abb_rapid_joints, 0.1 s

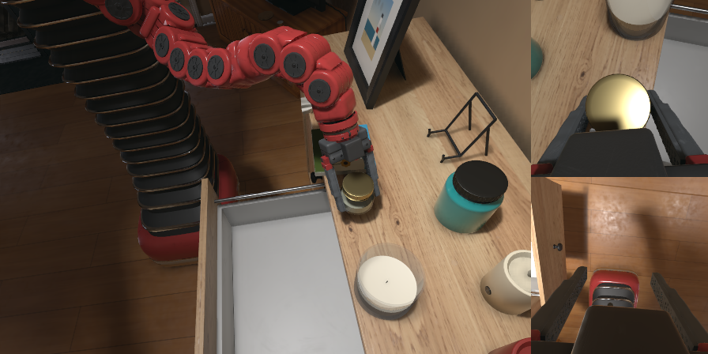R joints 1 38 -12 0 9 -37 24, 682 8 1067, 0 0 -100, 0 -100 0, 80. L joints 90 14 -29 16 -22 -32 -41, 534 630 866, 48 15 -87, 31 -95 0, 66. Torso joints 659. Camera 871 506 1435, -59 -8 -80, 8 98 -16
T_ROB_R: MoveAbsJ [1.2,37.5,-11.8,0.4,9.5,-37.4,24.4], vmax, fine, tool0;
T_ROB_R: g_MoveTo 80.0;
T_ROB_L: MoveAbsJ [90.1,14.5,-29.0,15.9,-21.6,-31.6,-41.4], vmax, fine, tool0;
T_ROB_L: g_MoveTo 65.9;
Set_torso [658.9];

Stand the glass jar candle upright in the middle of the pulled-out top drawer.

T_ROB_R: MoveAbsJ [1.4,37.5,-11.9,0.4,9.5,-37.4,24.4], vmax, fine, tool0;
T_ROB_L: MoveAbsJ [88.9,14.0,-29.4,16.5,-23.2,-31.9,-41.7], vmax, fine, tool0;
T_ROB_L: g_MoveTo 58.9;
